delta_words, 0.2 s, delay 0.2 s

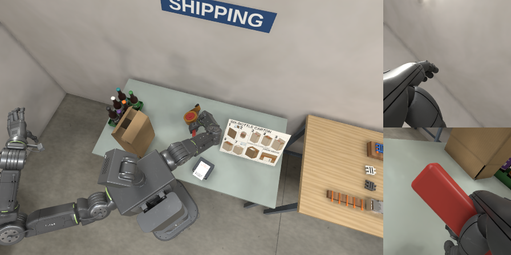R 18 1575 644, 3 97 -23, -99 1 -10, 0, tips 0 29 99, 16 27 67, 4 26 68, -7 22 68, -15 24 68. L -668 846 385, -19 82 54, 28 57 -77, 81, tips 12 32 89, 17 -110 90, 3 -110 91, -11 -111 88, -26 -104 71. Base. Camera 2370, 0 91 40, 100 0 0

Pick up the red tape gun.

R left 1 up 41 tipaway 1t501507498i500500494m500499494r500498497l502499498 L right 0 tipaway 0t500500499i500500499r500500500l500500499 B500500500
